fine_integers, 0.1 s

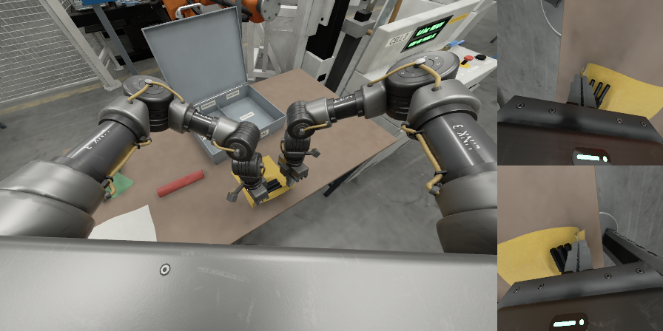R 423 -150 882, -23 -8 -97, -82 -52 24, 2. L 344 -22 882, -17 -18 -97, 82 52 -24, 2. Base. Head 2 58. Camera 119 2 1493, 53 2 -85, 4 -100 0
42332,-15031,88204,25794,-14324,-2476,166,34360,-2205,88234,-14683,-26829,3669,189,0,0,0,363,10130

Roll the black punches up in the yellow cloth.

43595,-14208,88401,25249,-14108,-3018,0,35599,-1402,88315,-14387,-26574,4632,0,0,0,-4,383,10132
